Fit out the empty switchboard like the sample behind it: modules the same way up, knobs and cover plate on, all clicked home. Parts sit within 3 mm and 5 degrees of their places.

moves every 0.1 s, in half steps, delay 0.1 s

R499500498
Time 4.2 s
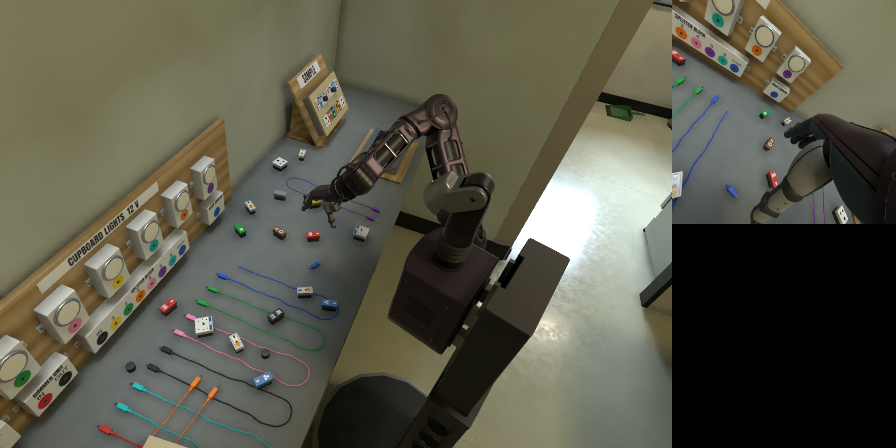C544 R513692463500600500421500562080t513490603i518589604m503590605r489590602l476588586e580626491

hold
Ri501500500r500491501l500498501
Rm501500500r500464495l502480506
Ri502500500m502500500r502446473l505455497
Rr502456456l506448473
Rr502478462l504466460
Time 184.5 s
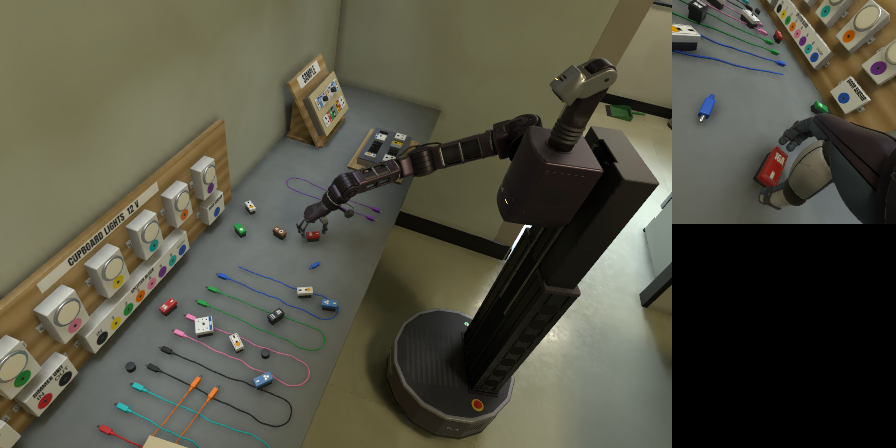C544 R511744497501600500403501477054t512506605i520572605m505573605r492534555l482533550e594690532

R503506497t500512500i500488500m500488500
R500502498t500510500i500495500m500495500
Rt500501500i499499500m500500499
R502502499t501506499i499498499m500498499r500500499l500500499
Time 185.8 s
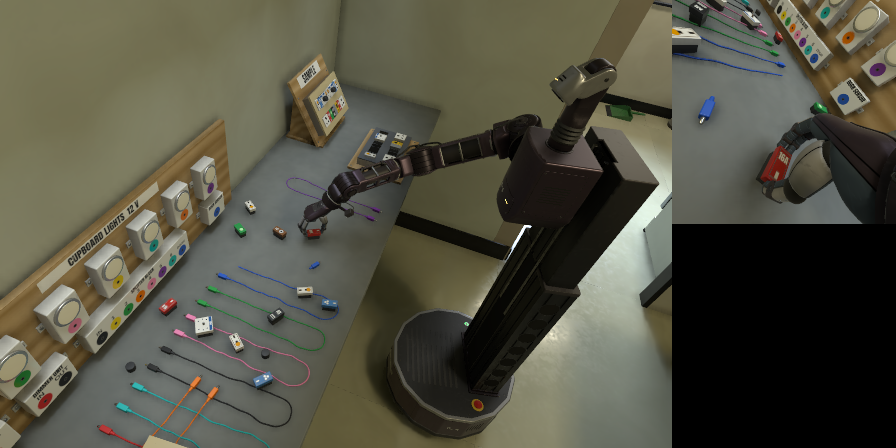C544 R511738497501600500403501477039t513512604i520565605m505565605r492533551l483533546e593687535

R525416533502506500500
R543444562500510500500r499501498l500501499
R562474587500514500500
R572494603500516500500
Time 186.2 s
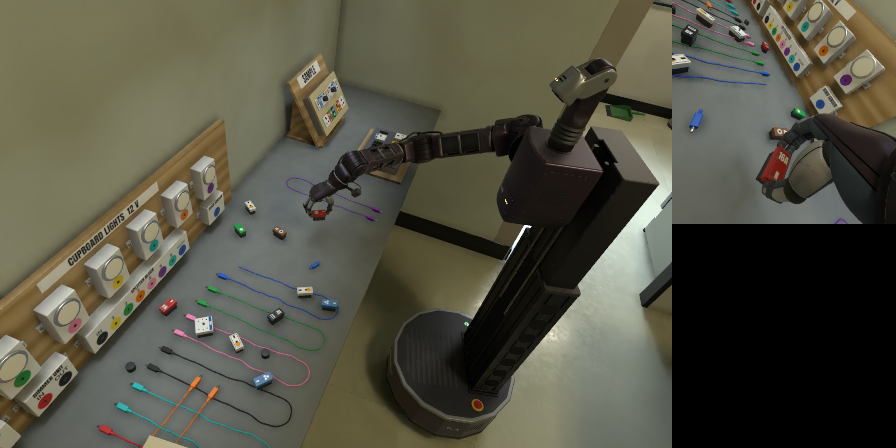C544 R519723509500600500401500483039t513512604i520565605m505565605r492534548l482533544e598686550

R574500610500516500500
R574500610500516500500
R575500608500518498500t500512498i500493499r500501499l500501499e581488591
R575500608500518498500
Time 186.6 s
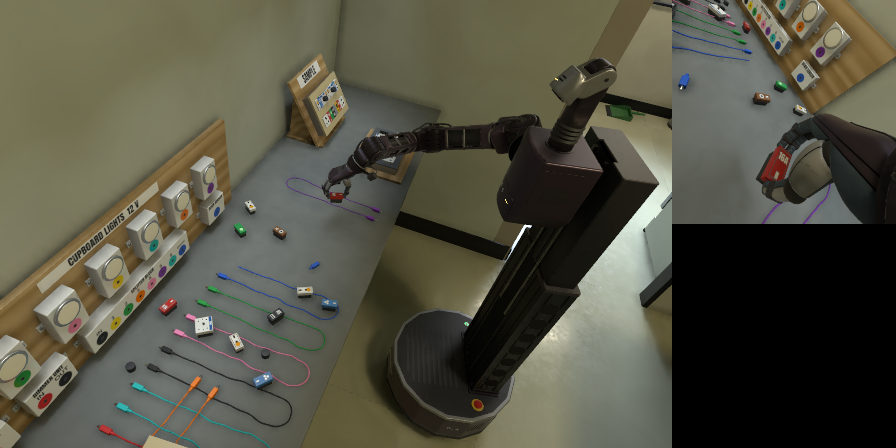C544 R532723529499600500400499493039t513512604i520565605m505565605r491534548l482534544e613686570

R575500608500516498500
R575500608500516500500
R575498608500516500500
R573498606500516498500
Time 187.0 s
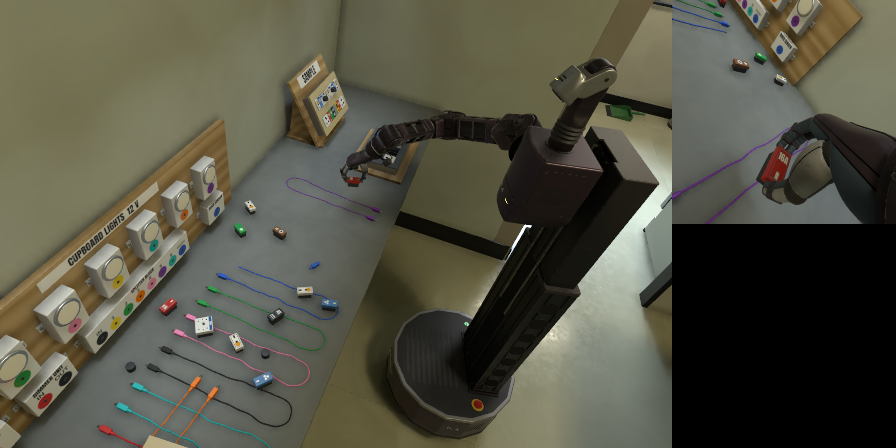C544 R547723551499600500400499505039t512512604i520564605m505564605r492535547l482535543e632680585

R573498608500518498500
R573498608500518500500
R573498606500516500500
R575498608500516498500
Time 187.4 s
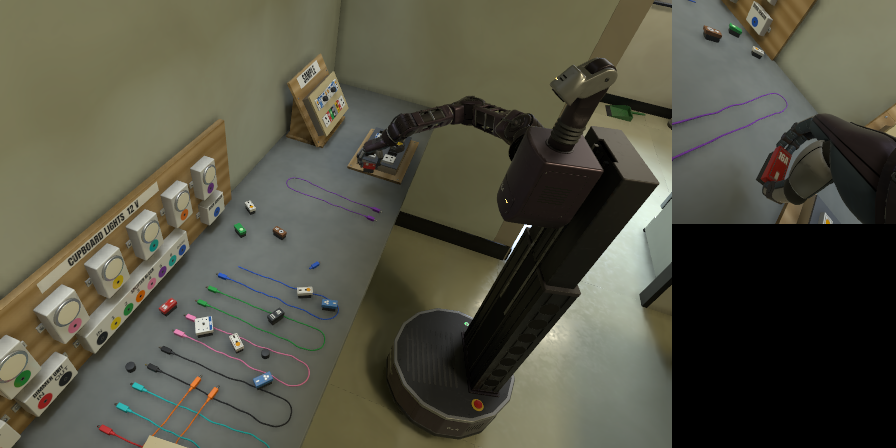C544 R562722574500600500402500517039t512512604i520564605m506564605r492535547l482535543e650667594

R571498607500518498500
R571498607500518500500
R572500605502516500500
R564506593502514499500
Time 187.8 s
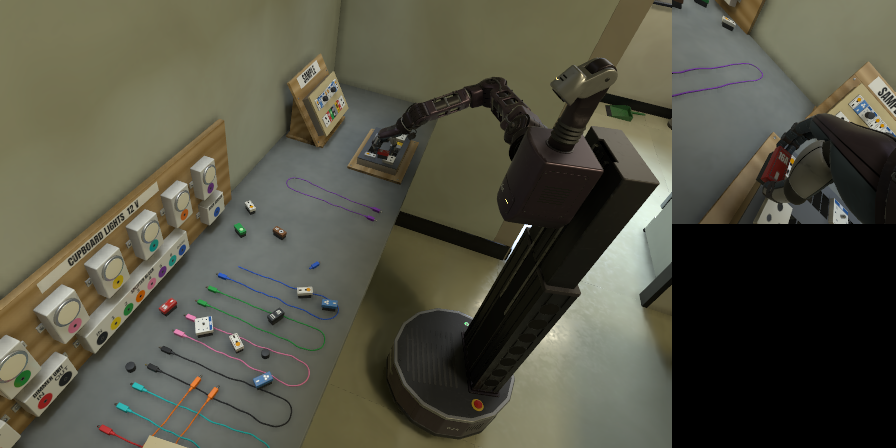C544 R577722596500600500404500529039t512512604i520564605m506564605r492535547l482535543e662650596

R550516574500512498500
R530524546500508500500
R514524520
R503520503
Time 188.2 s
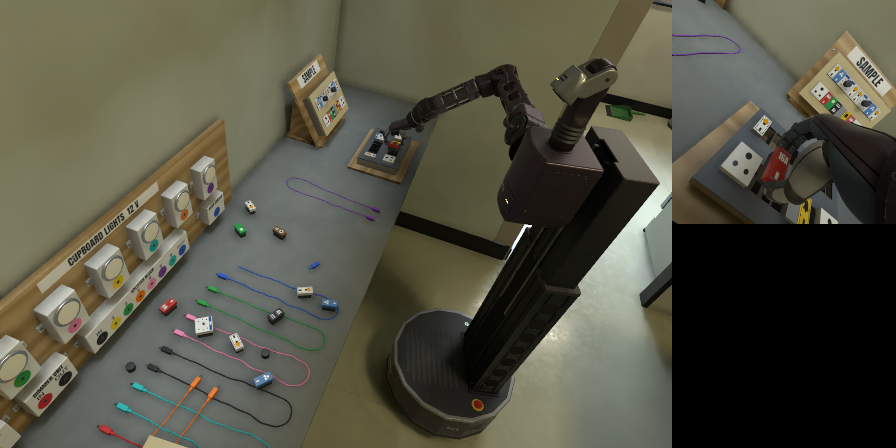C544 R586726610500600500407500536039t512512604i520564605m505564605r492535547l482535543e664646596

hold
hold
hold
Rt502513499i500494500r500501500
hold
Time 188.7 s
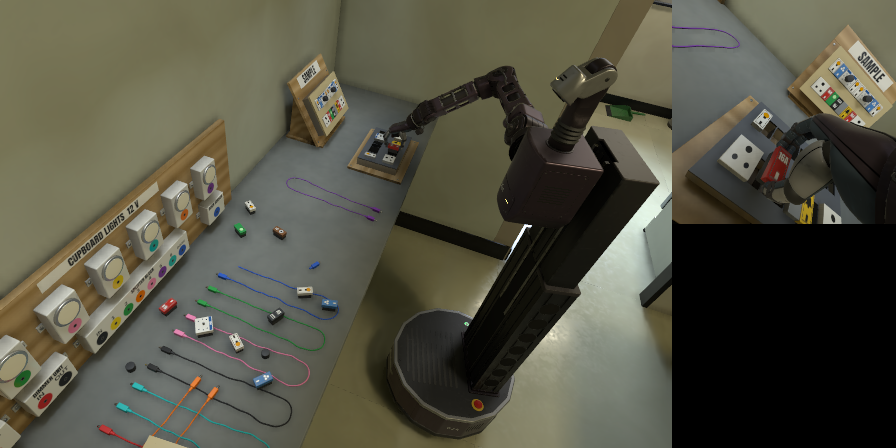C544 R586728610500600500407500536039t512512604i520564605m506564605r492535547l482535543e663647596

R499500496
hold
hold
R499498498
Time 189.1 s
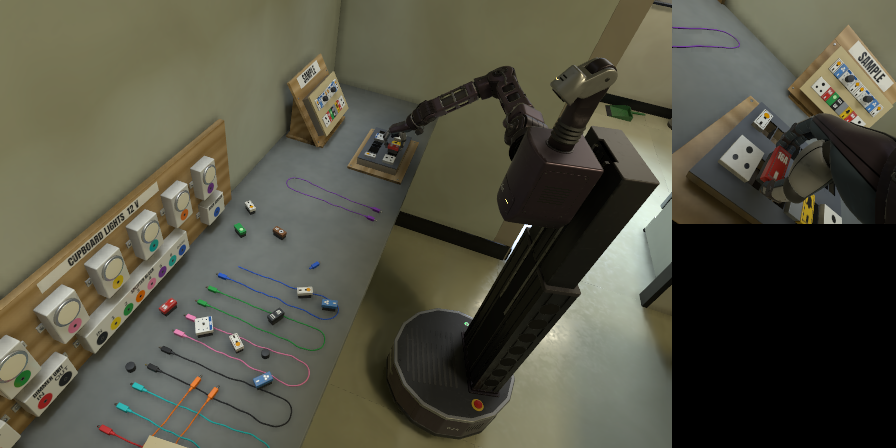C544 R586728610500600500407500536039t513512605i521564606m506565605r492536547l482535543e663647596

hold
hold
R500502498
R499506498498500501500
R498516500
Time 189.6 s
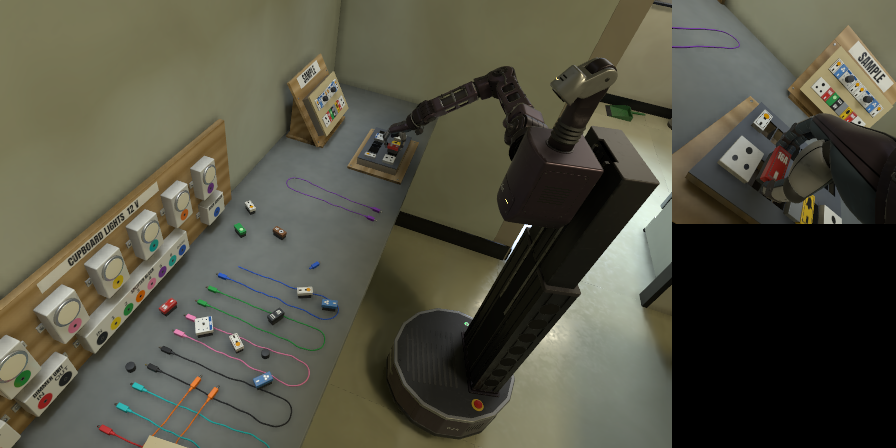C544 R586728610500600500407500536039t513512605i521564606m506565605r492536547l482535543e663647596

R498522500498502501500
R500526500
R500524498
R500516498
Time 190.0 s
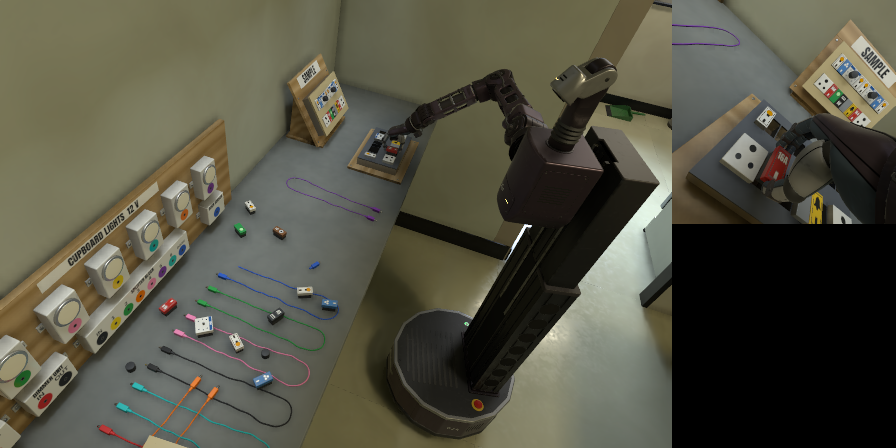C544 R585733611499600499407500537039t513512605i521564606m506565605r492536547l482535543e662651596

R499508496
hold
R499502498
hold
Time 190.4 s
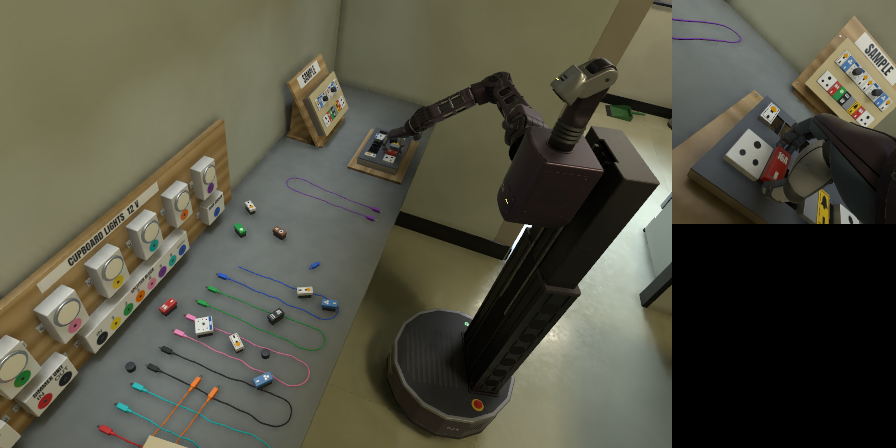C544 R585734610499600499407500537039t513512605i521564606m506564605r492536547l482535543e662652596

R500500498
hold
R500502498
R500504498
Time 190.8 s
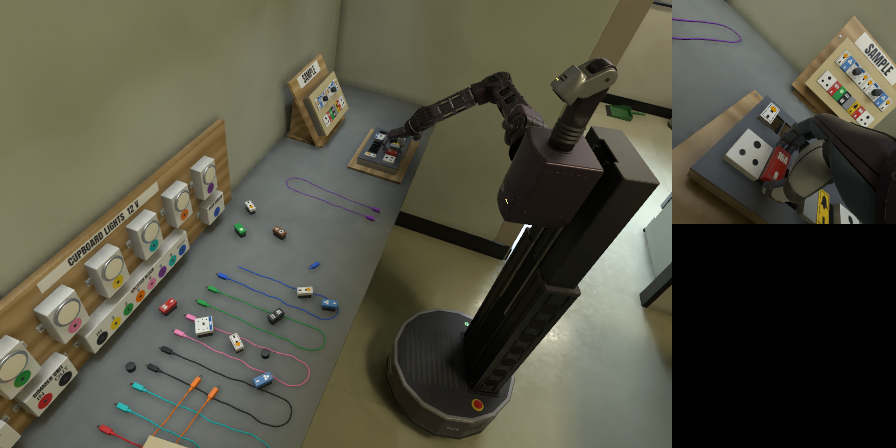C544 R585734610499600499407500537039t513512605i521564606m506564605r492536547l482535543e662652596

R500506498t500506499i499497499m500497499
R499506498t500499500i500499500m500499500
R499504498t500498500i500502500m500502500
R500498498t500496500i500505500m500505500
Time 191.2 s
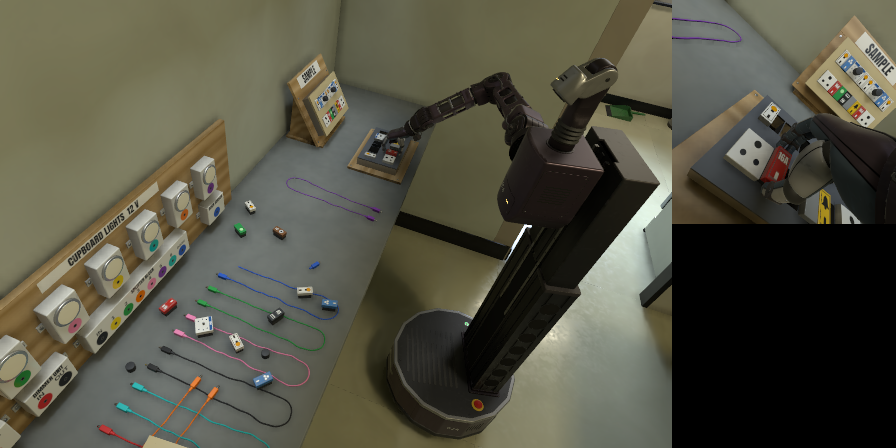C544 R585735610499600499407500537042t513510605i521565606m506565605r492536547l482535543e662652596

R500486498t500496500i500508500m500507500r500500501l500500501
R500468498t500497500i500505500m500505500r500499504l501498502
R501468496t500512500i499488500m500488500r500498508l501498507
Rt500512500i499489500m500488500
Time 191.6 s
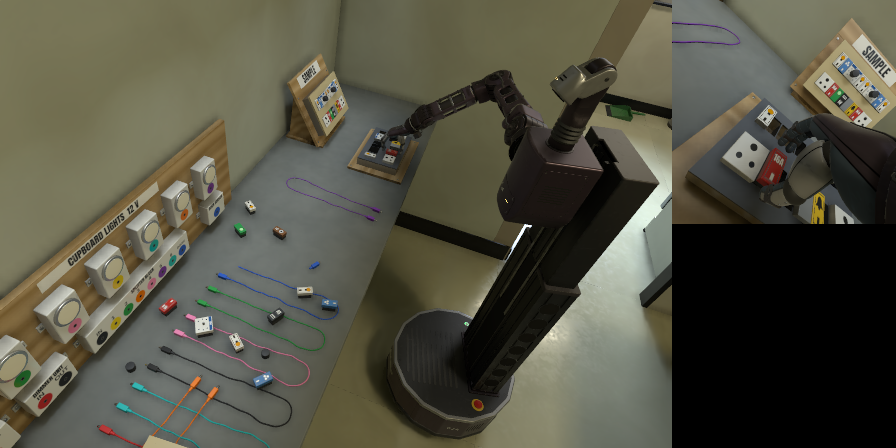C544 R585731611499600499407500537047t513509605i521569606m506569605r492535551l482533546e663649596

R501498496502500500500t500511500i499488500m500488500
R501502496t500511500i500493500m500494500
R503502497502500500500t500504500i500493500m500495500
R503502497t500505500m500496500
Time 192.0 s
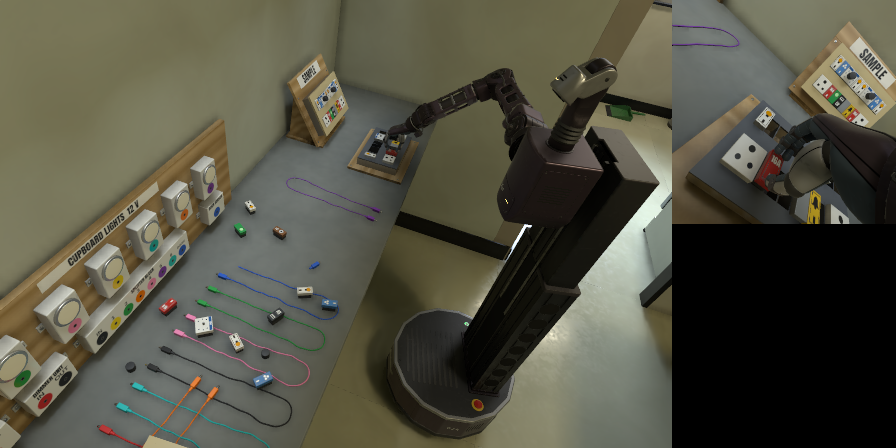C544 R586731610499600500407499537020t513523605i520555606m506556605r492534555l482533550e663649596

R503502497502500500500t500503499i500497499
R501502496t500508498i500496499m499496499r500500499l500500499
R500506498t500502500i500500499m500499500r500500501l500501500
R500512498i500501500r500500501l500500501
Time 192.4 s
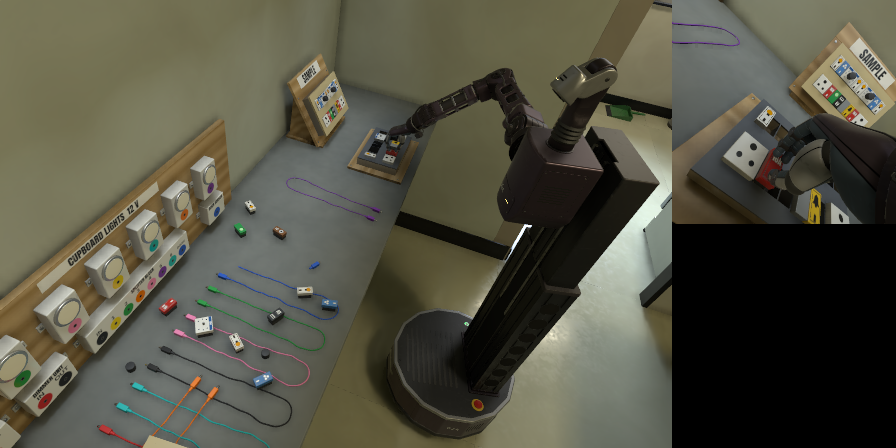C544 R586731610499600501407499537011t513528604i520551605m505552605r492534555l482533549e663649596

R500518498r500500501l500500501
R501524496t500498500i500502501
R500530498t500497500m500502501
R500528500i500502501m500502501
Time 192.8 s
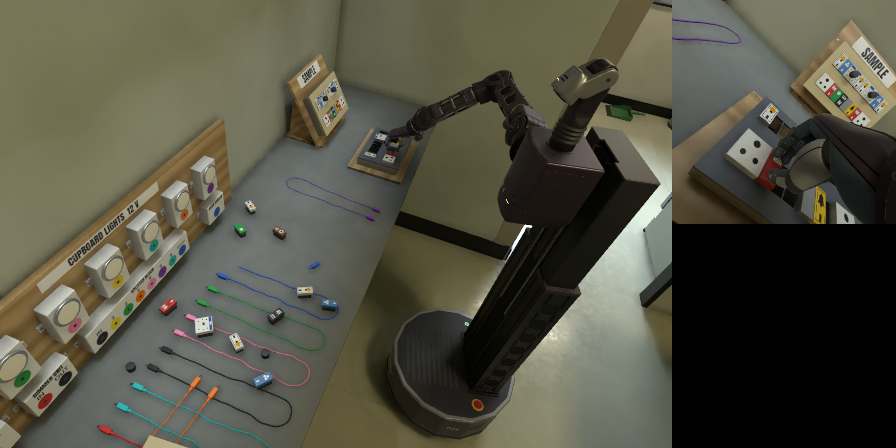C544 R586734610498600501407498537012t513526604i520551605m505551604r492534556l482533550e662651596

R500532498i500503501m500503501
R500538498t500498501i501504501m500504501
R502540500
Rt501501500i501500500m500499500r500500499
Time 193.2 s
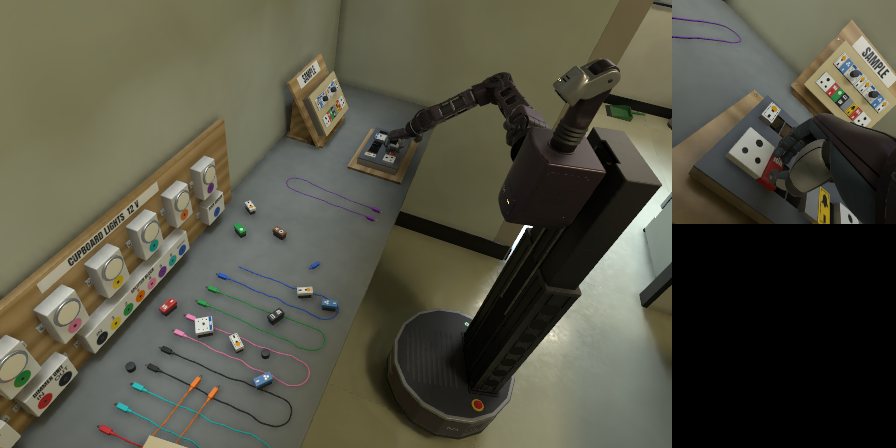C544 R586735610497600501407497537013t512527603i520553605m505554605r492534556l482533550e662652596

R500522500t501499500m500499500
R498500500t500498501i500501500m499500500
R498488500t500496501i500502500m500502500
R500488498t500496501i500503500m500503500
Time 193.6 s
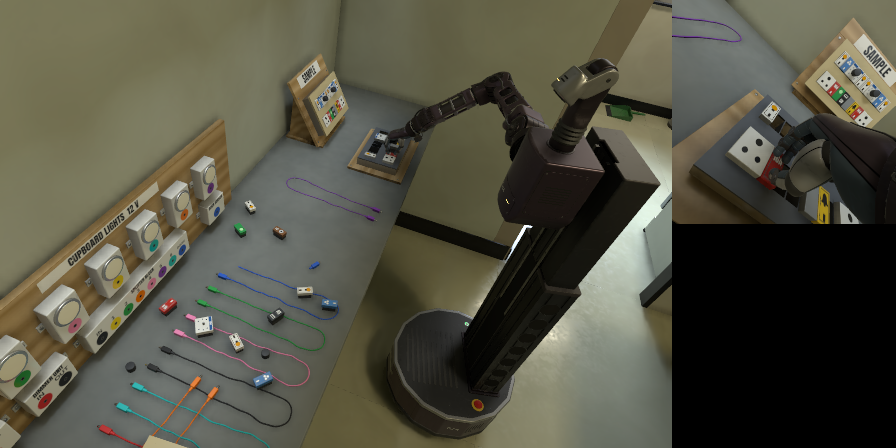C544 R586734611499600500407499537016t512525604i520554605m505554605r492534555l482533550e662651596

R501490494
hold
hold
R498492500
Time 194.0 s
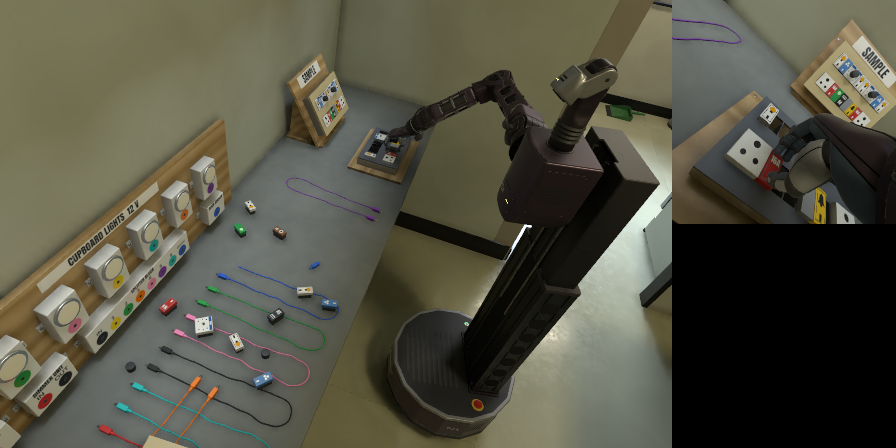C544 R586733610499600501407499537020t512523604i520556605m505556605r492534555l482533550e662650596

R500482500t500493500i500506500m500506500
R500466498t500492500i500508500m500508500
R501454496500500498500
R499456496
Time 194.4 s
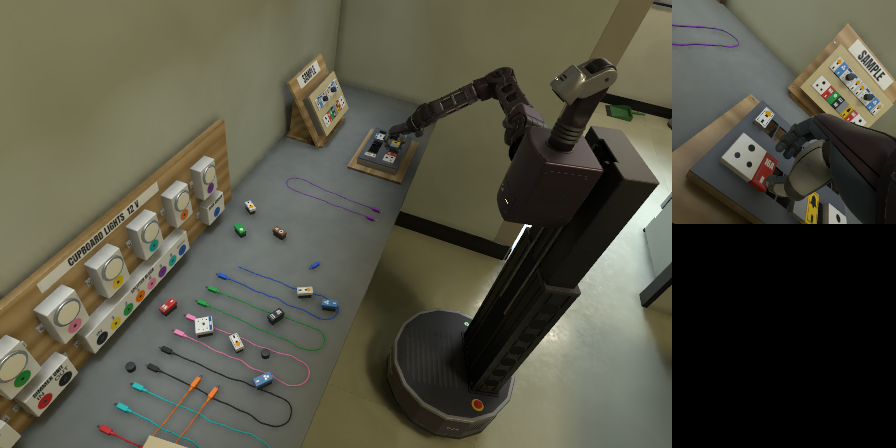C544 R586727610499600501407499537033t512517604i520563605m505563605r492534555l482533550e664646596

R499466496499500498500
R499480498
R500492498
hold
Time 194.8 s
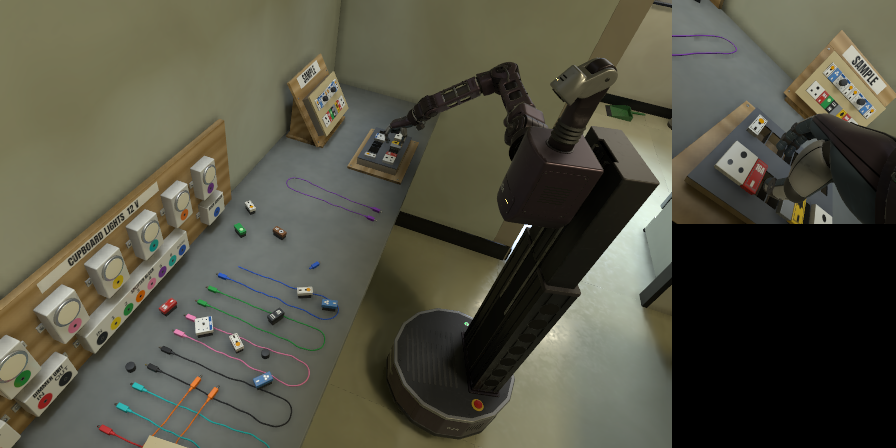C544 R586723610500600500407500537035t512515604i520564605m505564605r492534555l482533550e664643596

hold
hold
B503500507
B509500518
B516500532
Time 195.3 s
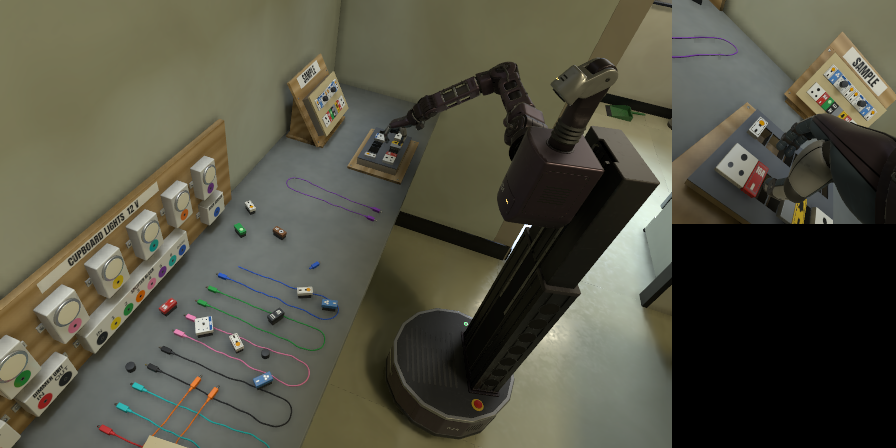C544 R582722608500600500406500535035t512515604i520564605m505564605r492534555l482533550e660643596

B523500544
B528500554
B532501563
B536501571
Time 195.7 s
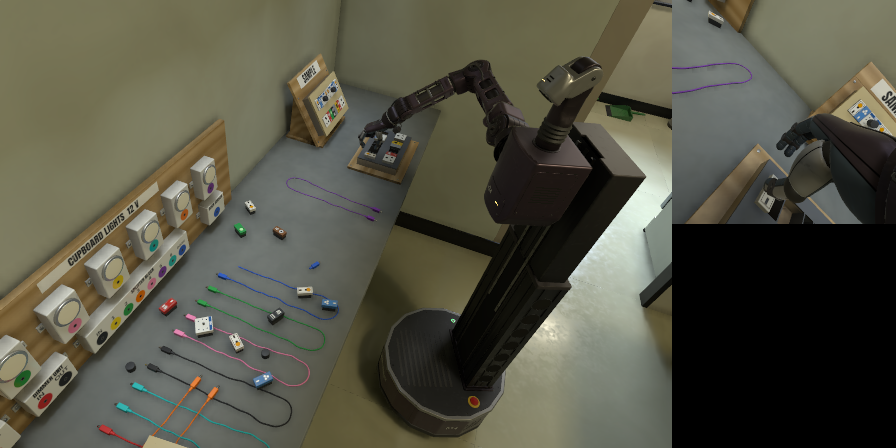C544 R551723594500600500402500520035t512515604i520564605m505564605r492534555l482533550e631643594

B538501576
B539502577
B539502577
B537501573
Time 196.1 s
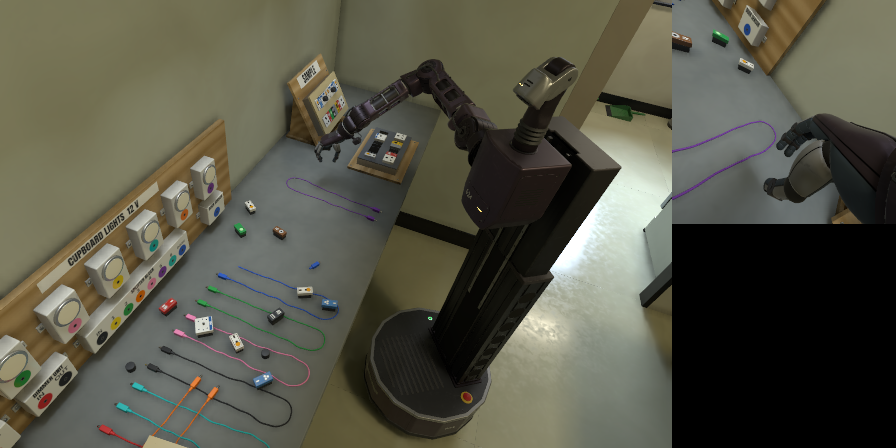C544 R511723564500600500400500497035t512515604i520564605m505564605r492534555l482533550e588643581

B534501569
B531501561
B527501552
B521500542
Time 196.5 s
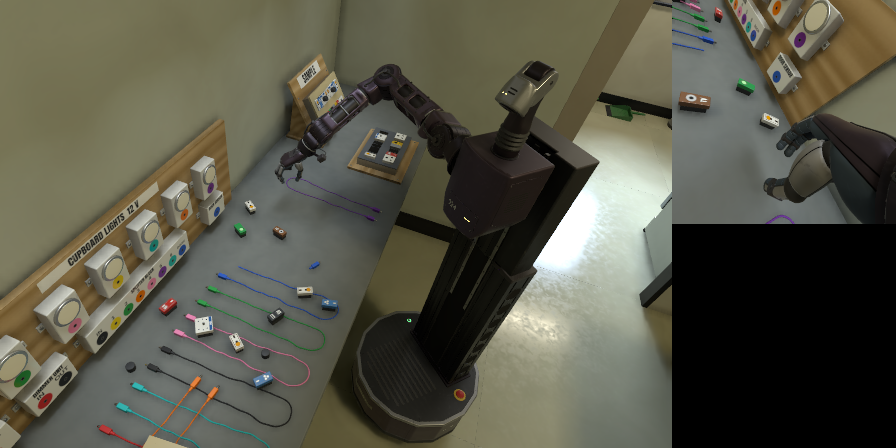C544 R484723533500600500402500478035t512515604i520564605m505564605r492534555l482533550e557643565

B515500531
B508500516
hold
hold
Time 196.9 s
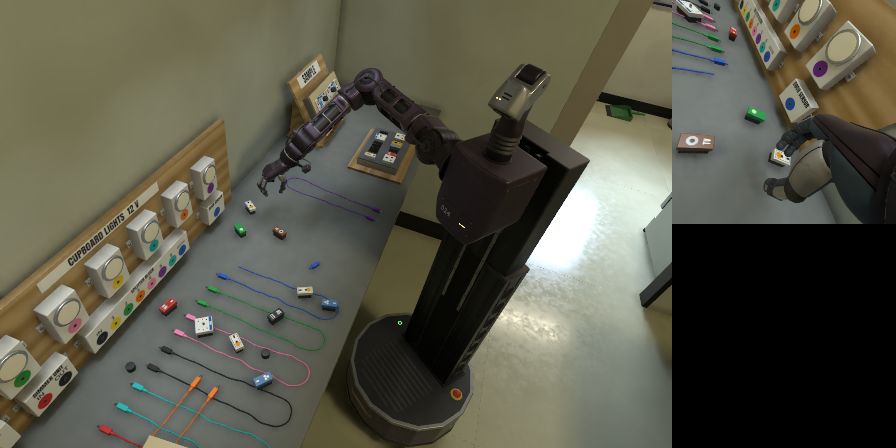C544 R477723521500600500404500473035t512515604i520564605m505564605r492534555l482533550e548643558

hold
hold
hold
R479504501500488500500
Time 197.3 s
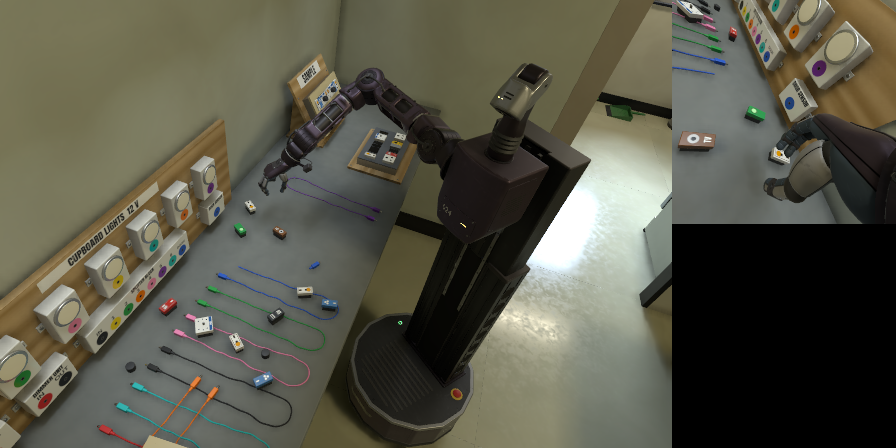C544 R477723522500600500404500472035t512515604i520564605m505564605r492534555l482533550e548643558

R460508505500478500500
R440512510502468500500
R432514510502462500500
R430516508500460500500
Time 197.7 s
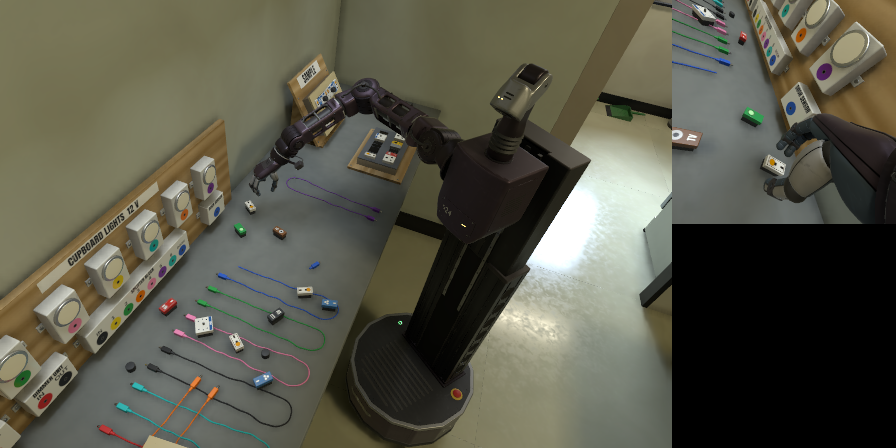C544 R466725524500600501411501454035t512515604i520564605m505564605r492534555l482533550e544655556

R441528505500464502500
R456542504500472502500
R475544502501484502500
R492536500
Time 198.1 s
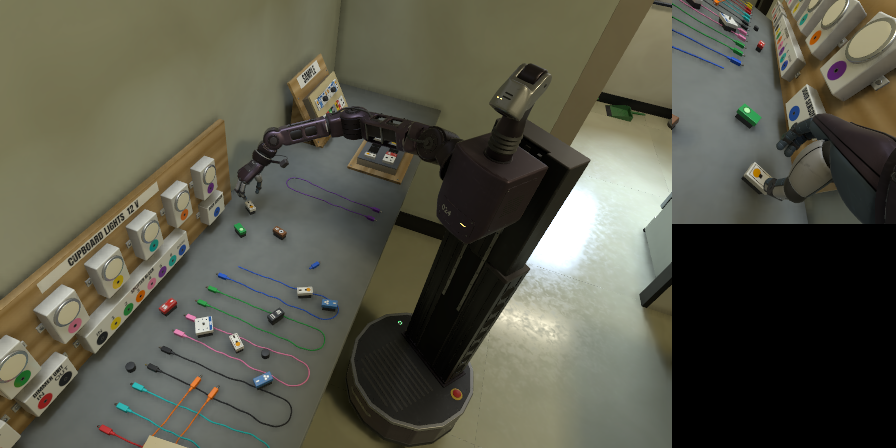C544 R456733525500600499422500437035t512515604i520564605m505564605r492534555l482533550e537672545

R502518500
R504506501502500500500
hold
hold
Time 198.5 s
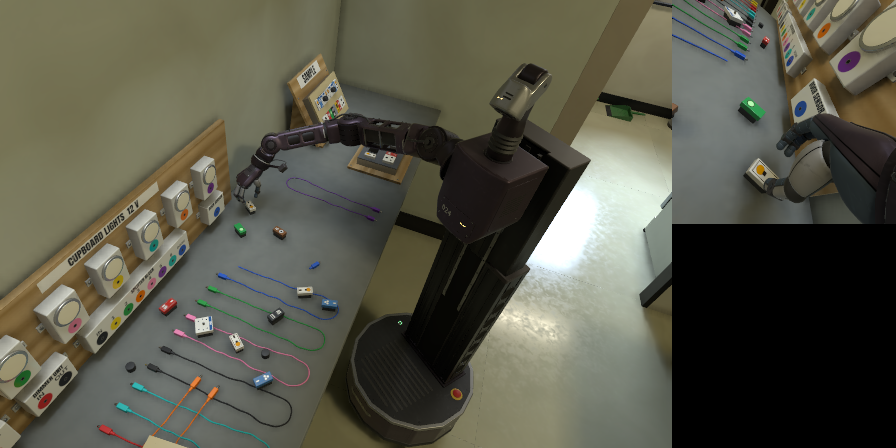C544 R456735525500600500422500437035t512515604i520564605m505564605r492534555l482533550e536673544

hold
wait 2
R504496501
hold
hold
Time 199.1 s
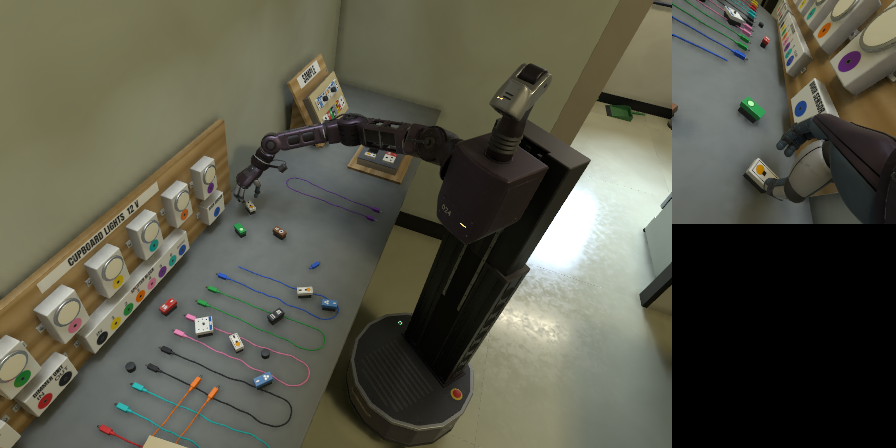C544 R456735526500600500422500437035t512515604i520564605m505564605r492534555l482533550e537673545

hold
R502510500500506500500
R501520502500512500500
R501534502500514500500
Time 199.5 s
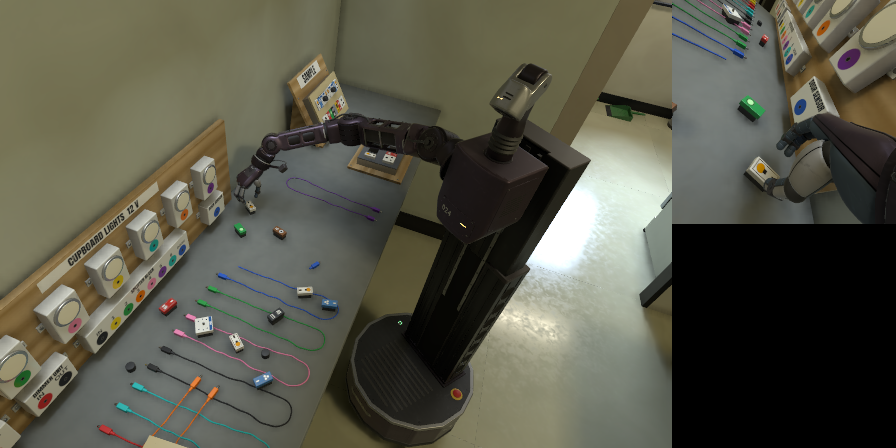C544 R456737526500600500420500440035t512515604i520564605m505564605r492534555l482533550e537674544

R501542502500512500500
R502538500
R502526499t500506500i500495500m500495500
R502512499t500512500i500489500m500489500
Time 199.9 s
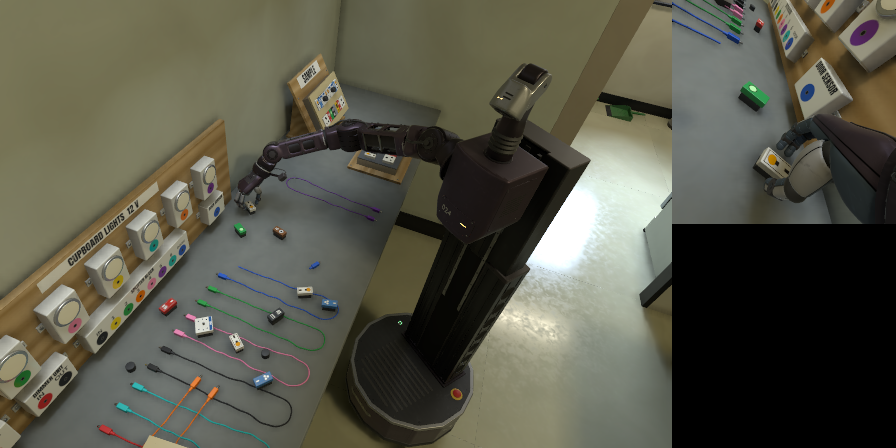C544 R456744527500600500417500445034t512516604i520563605m505563605r492534555l482533550e537678542

Rt500512500i500489500m500489500
R500500498i500492500m500492500
Rt501503499i499500500m500500499l500500499
Rt501508497i499499499m500499498r500500498l500500498
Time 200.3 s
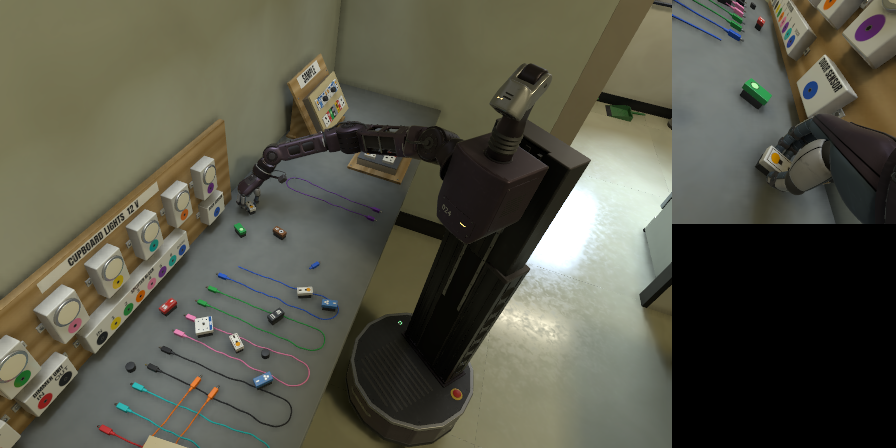C544 R456745526500600500417500445019t512523605i520555606m505555606r492534555l482533550e536679541

Rt501512496i499497498m500497498l501500498
R502500499t501510497r500500497l501500498
Rt501510497i499493498m500494498l501500498
Rr500500498
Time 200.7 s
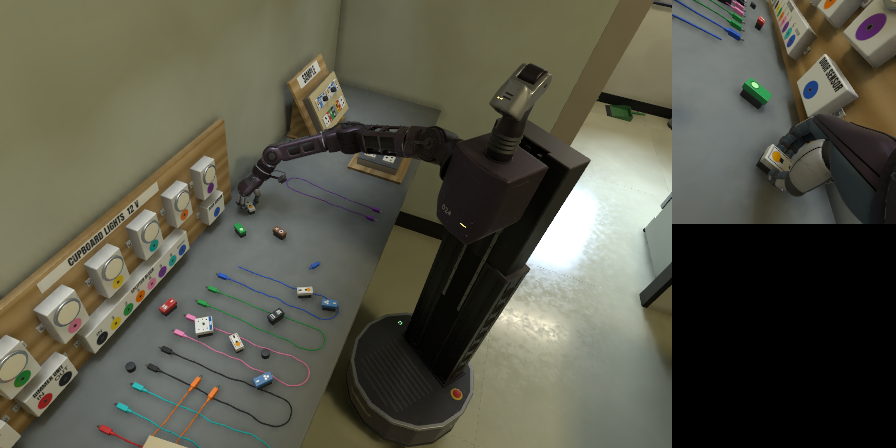C544 R456745526500600500417500445017t513525604i520556605m506556605r492534552l483533547e536679541

R502490499r500500498l500500498
R502474499i499494499r500500498l500500498
R502444499
R502410499r500500498l500500498
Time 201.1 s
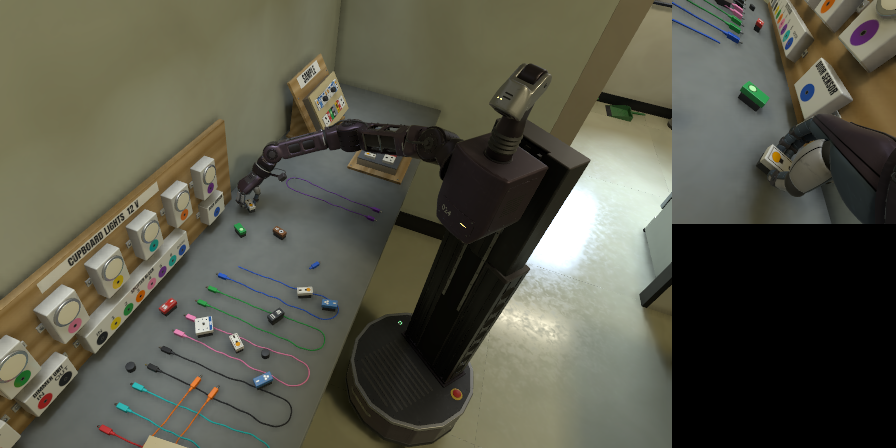C544 R456740526500600500417500445017t513525604i520555605m506555605r492534550l482533545e537675544

R502398499
R502414499
R500446498r500501499l500501499
R500476498
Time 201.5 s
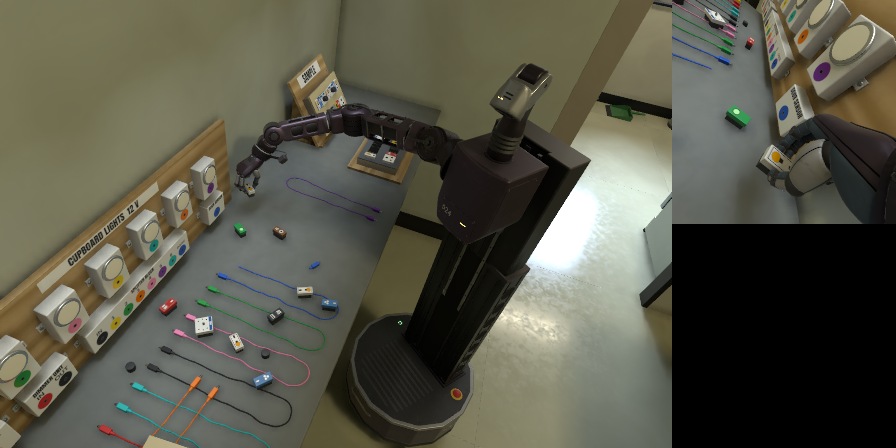C544 R456723527500600500417500445017t513525604i520555605m506555605r492534549l482533544e539666549

hold
hold
Rr499501499l500501499
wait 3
R501500496
hold
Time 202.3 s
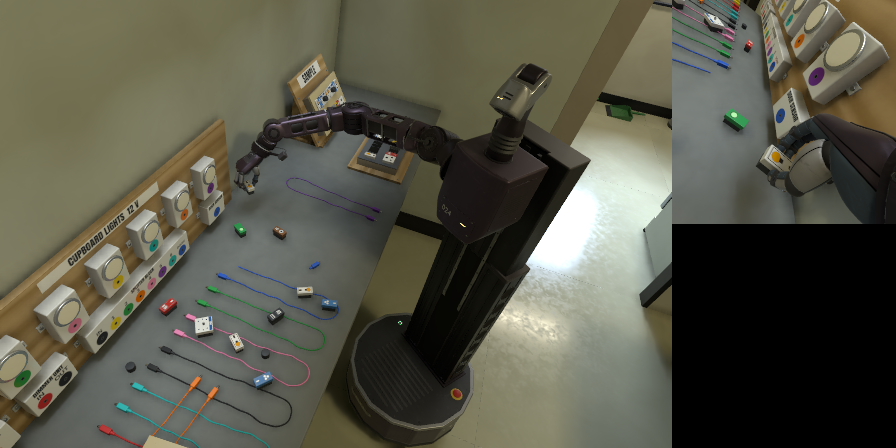C544 R456723526500600500417500445017t513525604i520555605m506555605r491535547l482535543e539666549

hold
hold
B500500497
B500500489
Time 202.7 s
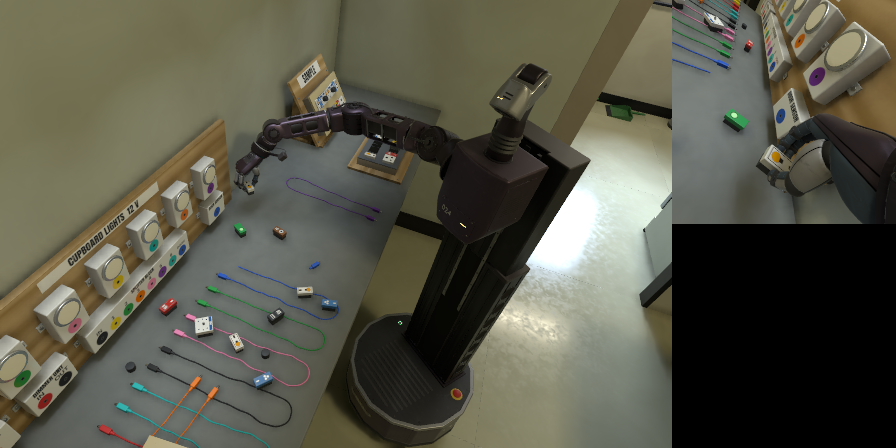C544 R456723527500600500417500445017t513525604i520555605m506555605r491535547l482535543e539666549

B500500478
B500500466
B500500455
Rt500510498m499495499r500501499 B500500446
